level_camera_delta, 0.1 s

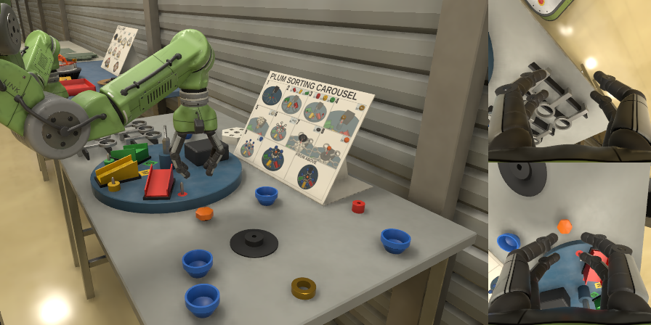R -108 356 822, -2 100 0, -97 -1 -24, 34, tips 18 -25 147, 18 25 146, -18 25 147, -18 -25 147. L -598 386 1218, 0 100 0, -99 0 17, 72, tips 18 44 146, 18 -44 147, -18 -44 146, -18 44 147. Base. Camera 489, 0 39 92, 100 0 0

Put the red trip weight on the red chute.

R562491474499509499501t500500500i500500500m500500500r500500500 L500500500500500500501t500501500i500500500m500499500r500501500
